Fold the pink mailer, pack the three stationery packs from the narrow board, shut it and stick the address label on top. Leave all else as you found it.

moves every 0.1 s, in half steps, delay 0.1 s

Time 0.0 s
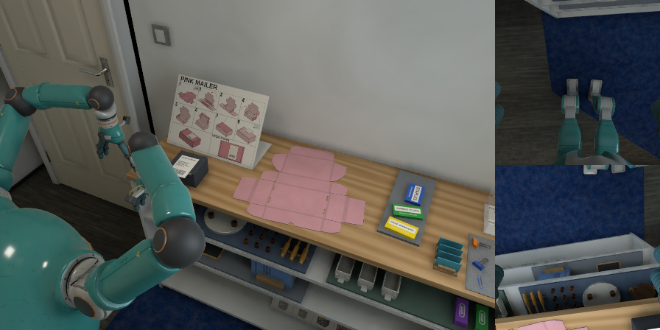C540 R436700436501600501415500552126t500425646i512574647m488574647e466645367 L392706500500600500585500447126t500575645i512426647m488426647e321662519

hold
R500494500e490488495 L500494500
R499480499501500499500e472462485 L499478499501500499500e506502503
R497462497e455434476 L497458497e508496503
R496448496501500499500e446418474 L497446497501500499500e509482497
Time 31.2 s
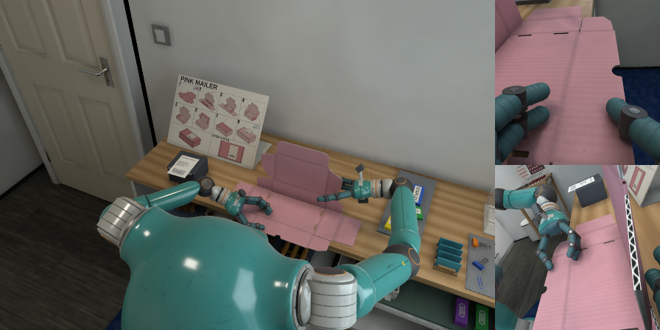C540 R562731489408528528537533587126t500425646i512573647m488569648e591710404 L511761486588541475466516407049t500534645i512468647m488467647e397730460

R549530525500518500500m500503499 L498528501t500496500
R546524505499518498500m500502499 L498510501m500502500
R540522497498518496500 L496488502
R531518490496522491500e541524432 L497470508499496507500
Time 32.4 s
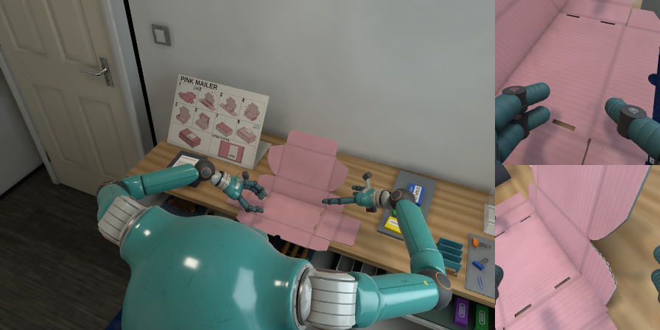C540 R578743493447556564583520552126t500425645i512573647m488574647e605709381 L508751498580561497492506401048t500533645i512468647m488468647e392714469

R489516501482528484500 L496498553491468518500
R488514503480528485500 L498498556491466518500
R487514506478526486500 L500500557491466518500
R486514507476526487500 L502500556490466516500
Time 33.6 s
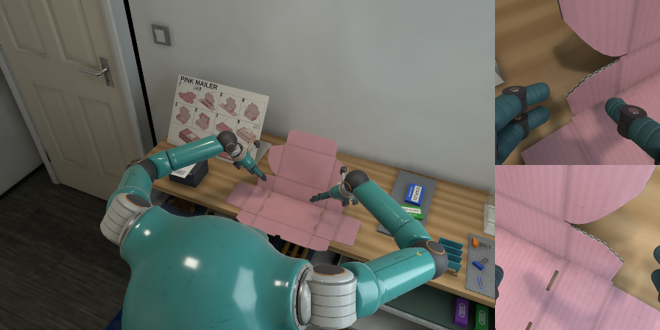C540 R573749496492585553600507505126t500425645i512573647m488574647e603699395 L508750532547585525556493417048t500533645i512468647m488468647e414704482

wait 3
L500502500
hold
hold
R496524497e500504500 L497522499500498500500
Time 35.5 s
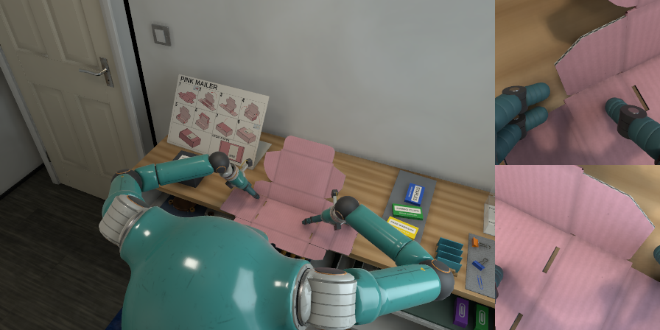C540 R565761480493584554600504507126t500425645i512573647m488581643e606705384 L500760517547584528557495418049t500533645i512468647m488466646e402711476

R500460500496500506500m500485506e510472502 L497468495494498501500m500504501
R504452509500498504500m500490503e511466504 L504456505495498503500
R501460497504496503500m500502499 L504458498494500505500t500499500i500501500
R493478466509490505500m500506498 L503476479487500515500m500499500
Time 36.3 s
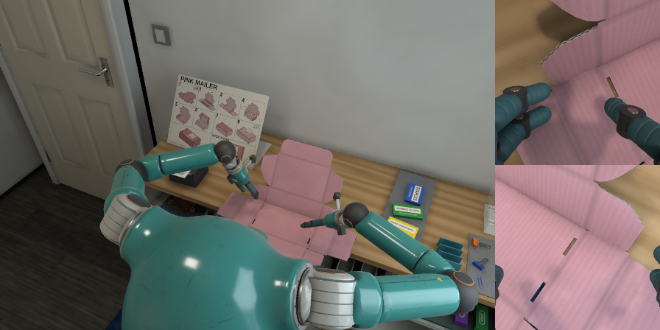C540 R562750470484580558598507518126t500425646i512573647m488573647e612698370 L499750509535592518559494419046t500532645i512469647m488469647e408704481

R470496421522468510500e513464414 L552502456487482524500m500501499
R468500427520468510500 L563504455490474520500t500499500i500501500
R464504433517468512500 L566506456492470517500m500501500e598498501
R461508441515468513500 L560510459495470513500
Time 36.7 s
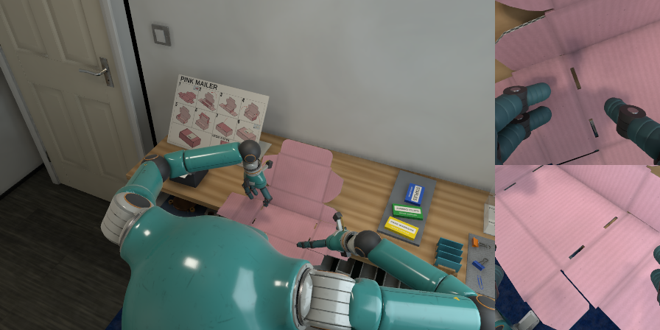C540 R555748453466568565591508541126t500425645i512573647m488574647e615692352 L508750499515598509566496425046t500532645i512469647m488469647e428703484

R462508447516468515500 L551512467496472511500
R471506463512476512500 L531512481497482508500
R483506477510484507500 L512512492
R483506482507486506500e498506496 L502512499
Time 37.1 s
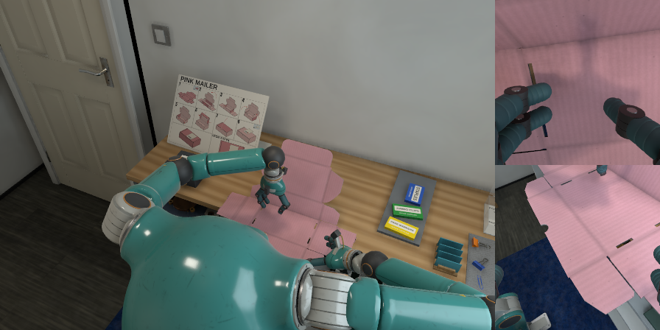C540 R547749440444555562578510562126t500425645i512573647m488574647e616683349 L520752490503600506581501441045t500532645i512470647m488470647e443703482

R483506482505486506500e495530480 L501510497
R476506478508484507500e489548468 L501514497
R463512464511478510500 L502534499
R450516455516476510500 L501546502
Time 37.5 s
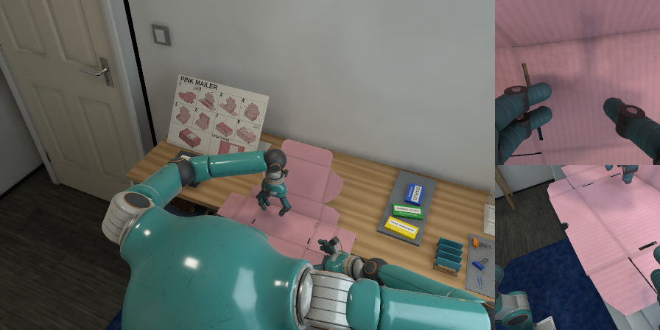C540 R543751436436550558570509570126t500425645i512573647m488574647e615688345 L520755490503600506581501442045t500532645i512470647m488470647e444704481

R446522455513484509500 L497548499500498500500
R447522467511494506500 L499530498
R445530482510502502500 L498524501
R439536493506508499500
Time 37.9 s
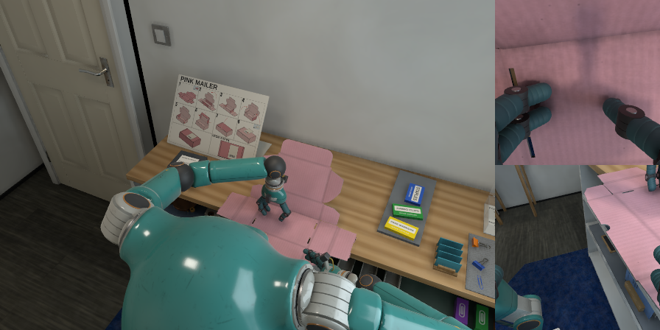C540 R532755427426541554561506579126t500425645i512573647m488574647e610701337 L520761490504600507581501442044t500531645i512470647m488469646e443707480

R441532501506510499500 Lm500501501
R448528507506510499500e512502587 Lt500498500i500503499m500502500
R452528507505510497500e506510588 Lt500495500i500505499m500505500
R469520505e499510560 Lt500492499i500507499m500507500
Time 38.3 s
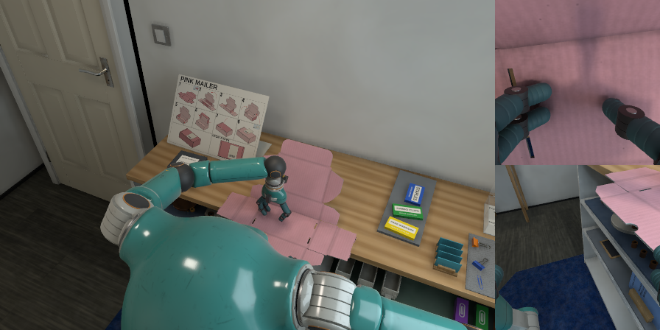C540 R519762426430537561566502575126t500425645i512573647m488574647e611706348 L521761490504600506581501442044t500530644i512470646m488468646e444707480

R487510501e498504525 L496522502m500508500
hold
Lt500496500i500499500m500507500
Lt500498500i500497500m500506500
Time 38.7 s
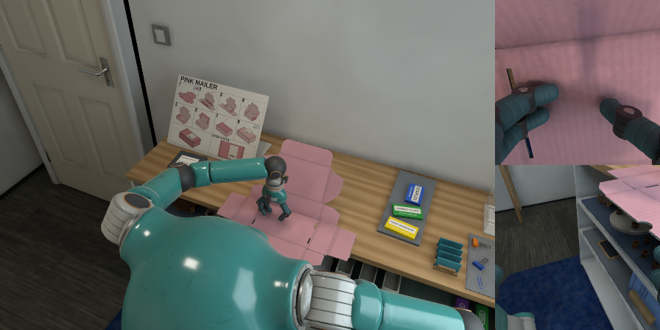C540 R515765427432537563568500573126t500425645i512573647m488574647e610707356 L521761490503600506581501442039t500528644i512476646m488468646e444708480

R502498504500502500500 Lt500500501m500505501
R500506504 Lt500501501i500497501m500504501
R493528512 Li500497501
R486546522 Lt500501501m500503501
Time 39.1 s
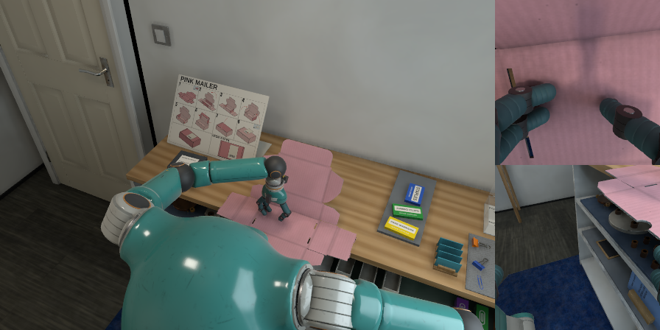C540 R514766427433537564569500572126t500425645i512573647m488574647e610708356 L521761490503600506581501442041t500528644i512473646m488468646e444708480

R491544528500502500500 Lt500502501
R499532531
R508516536
R514498535 Lt500501501
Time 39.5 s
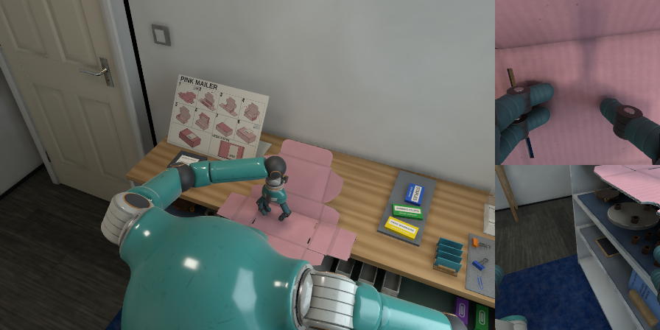C540 R513774433433537565570500572126t500425645i512573647m488574647e606716358 L521761490503600506581501442042t500528644i512472647m488468646e444708480

R511480524 Lt500500501
R508464512
R505446506
R505434511i500502499
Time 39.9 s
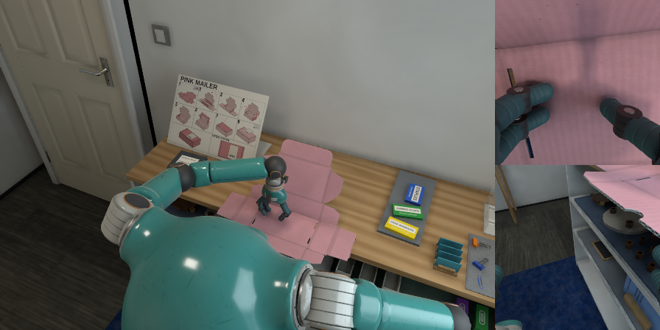C540 R514770437433537565570500572126t500425645i512573647m488574647e608713362 L521761490503600506581501442041t500528644i512472647m488468646e444708480

R509434520 Lt500501501
R516444534
R523456549i500505498
R527470558i500506498
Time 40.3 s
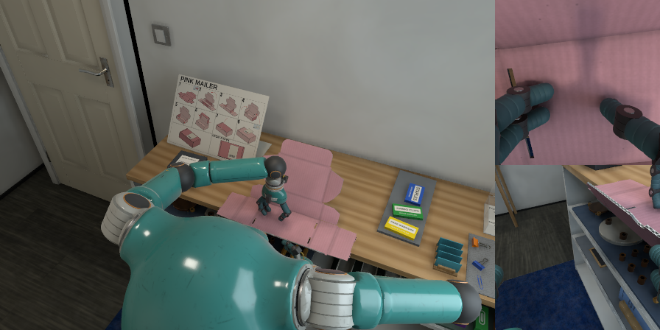C540 R517756441433537564570501572126t500425645i512570648m488574647e612701369 L521761490504600506582501442041t500528644i512472647m488468646e444708480

R532486563 Lt500502501
R531500561i500509497
R526510552i500508497 Li500499500m500502501
R519516540m500506497
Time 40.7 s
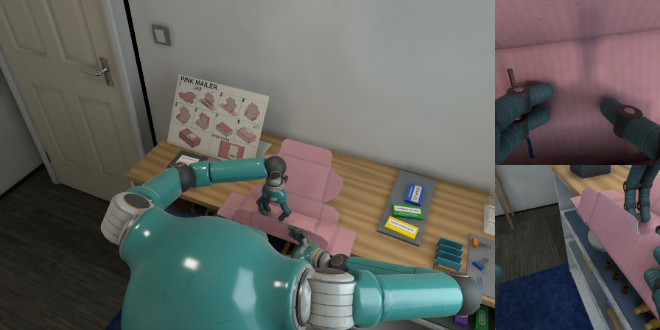C540 R522753452433537564570501572126t500425645i512575646m488567649e612697372 L521761490504600507582501442041t500528644i512472647m488468646e444708480

R511514524i500499500m500511496
R503506505i500497501m500513495 Lt500501501
R492494482m500516494 Li500501500m500503501
R482488462i500498501m500517494 Lt500500501
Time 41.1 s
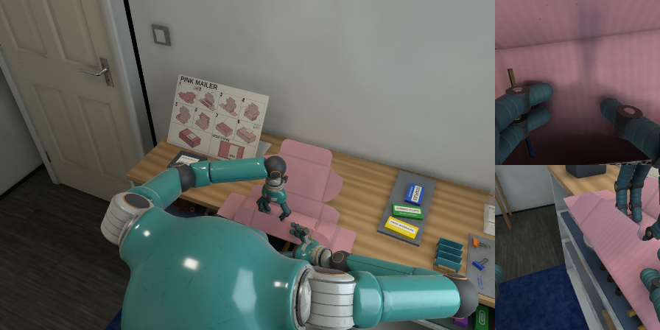C540 R523754455433537565570500572126t500425646i512576646m488567649e611700372 L521761490504600507582501443042t500528644i512471647m488468646e444708480

R475498447m500514494
R477510447 Lt500501501
R488514455497498499500
R506514466499494498500m500499500 Li500499500m500502501
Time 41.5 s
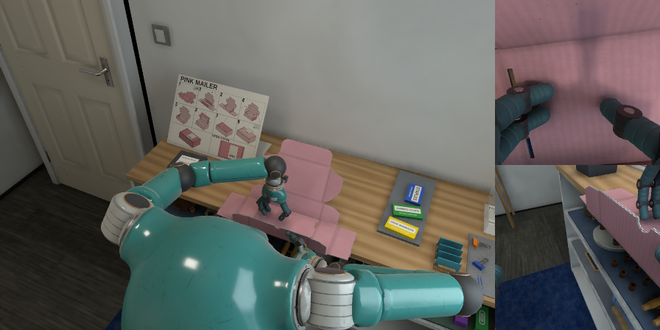C540 R518754444433537565570500572126t500425645i512574647m488582643e613697371 L521761490504600507582501442041t500528644i512472647m488468646e444708480

R531512463499486498500m500493503
R553512457496482495500m500492504 Lt500502501
R566512456491482495500e495516385
R565506460487484500500
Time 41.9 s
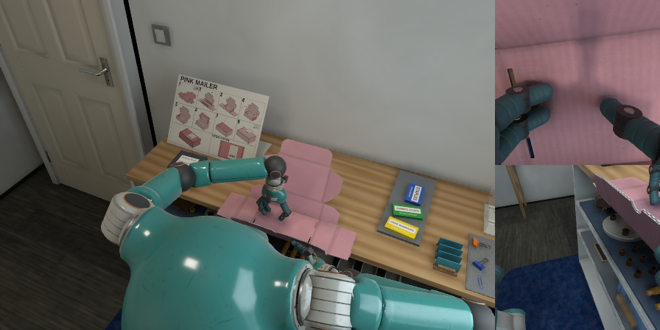C540 R526756435429541557562499578126t500425645i512574647m488576646e613699356 L521761490504600507582501442042t500528644i512471647m488468646e444708480

R561498469479490508500
R554496479470494512500
R547494487467498513500
R539494493468500513500
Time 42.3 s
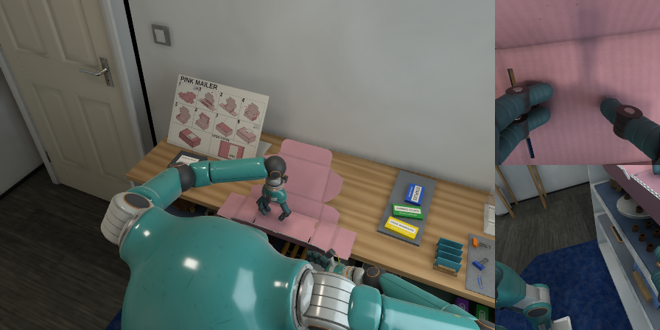C540 R537756429423545546557514581126t500425645i512574647m488574647e613697343 L521761490504600507582501442042t500529644i512471647m488468646e444707480

R523496498478502510500
hold
R501500502498500501500
hold
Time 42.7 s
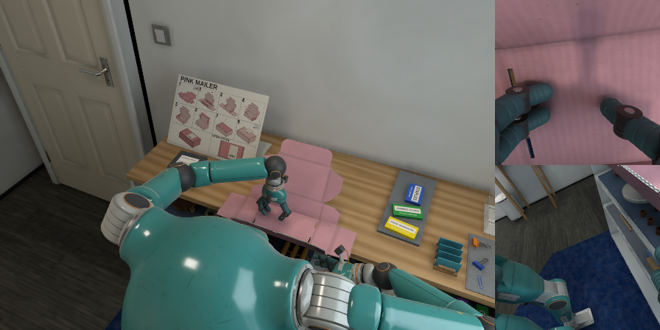C540 R542755427420546539556530577126t500425645i512574647m488574647e614694343 L521761490504600507582501442042t500529644i512471647m488468646e444707480

R502500504
R511494515
R524484528500498500500
R529480548
R527480562
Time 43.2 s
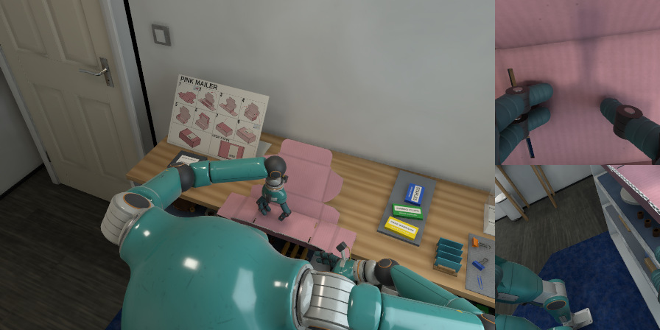C540 R545754430420546539555530578126t500425645i512574647m488574647e614693345 L521761490504600507582501442042t500529644i512471647m488468646e444707480

R512480567
R490484564i500502499
R464490555e499508558
R444496546i500502499
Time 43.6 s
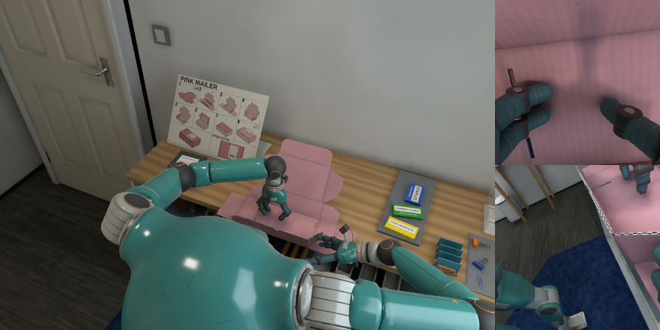C540 R547750441420546538555530578126t500425645i512572647m488574647e614695354 L521761490504600507582501442042t500529644i512471647m488468646e444707480

R438504529i500502499
R445510510
R455516494
R466518485i500499500
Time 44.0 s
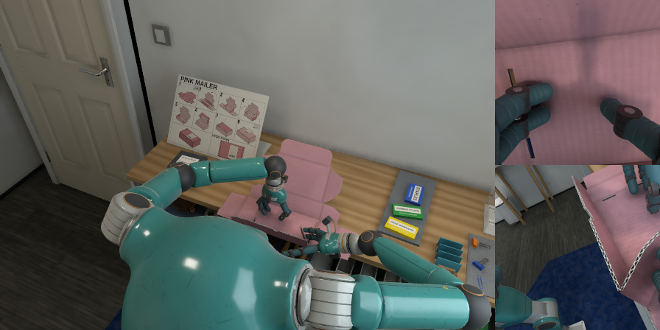C540 R535750449420546539555530578126t500425646i512575646m488575646e613698364 L521761490504600507582501442042t500529644i512471647m488469646e444708480

R481514487498498501500
hold
R513494509m500497501
R532482520
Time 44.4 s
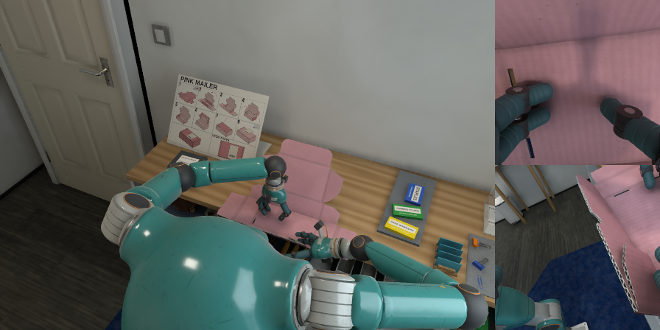C540 R530752447420546538555530578126t500425646i512574646m488576646e613699365 L521761490504600507582501442042t500529644i512471647m488469646e444708480

R552482513
R565488496500500500500
R572496493m500499500
R577500504m500501500e504488480 Lt500501501
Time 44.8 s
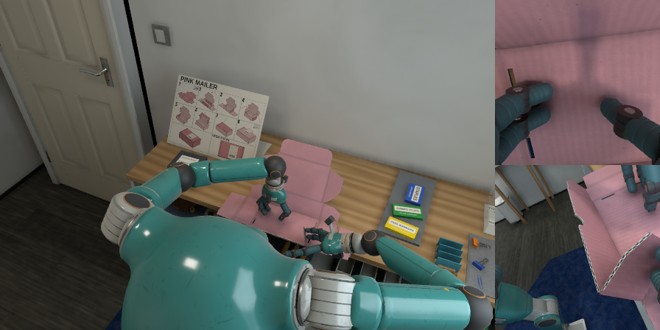C540 R540749448420547538555530578126t500425646i512574646m488573647e614697361 L521761490504600507582501442042t500529644i512471647m488469646e444708480

R586502524
R594504544
R592506560
R585508568
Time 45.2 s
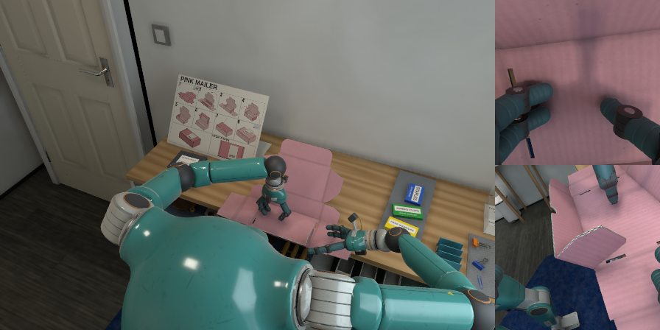C540 R558748452420546538554530578126t500425646i512574646m488574647e614697360 L521761490504600507582501442042t500529645i512471647m488469646e444707480

R565512573
R542518571 Lt500502501
R517518556e483512559
R497516537
